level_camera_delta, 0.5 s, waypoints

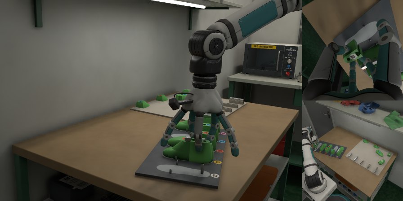R 137 291 759, 0 100 0, 29 0 96, 30, tips 0 -23 147, 89 -29 145, 14 20 147, -13 17 146, -89 -29 145. Base. Camera 385, 1 23 97, 100 -3 0

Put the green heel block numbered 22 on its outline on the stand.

R501506500500501502486t500509496i500500500m499492497r502492497l499500500 B500500500
